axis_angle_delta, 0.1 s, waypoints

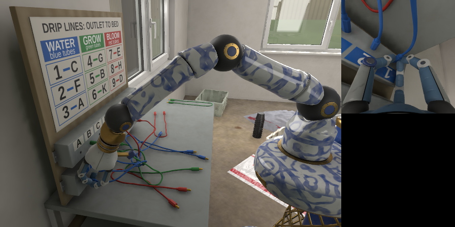R 753 -38 69, 43 -17 -89, 21 97 -9, 7, tips 0 -14 145, 8 9 145, -2 7 142. Base. Camera 608 530 529, -16 -90 -40, -98 18 0

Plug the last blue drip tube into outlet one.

position: 0.5 0.0 0.0; rotation: 0.04 -0.76 0.65 0.7; gripper: 1.0; thumb: 0.0 2.2 -1.3; index: -2.3 -1.8 -1.8; middle: 1.5 -1.4 -1.5
base: 0.0 0.1 0.0
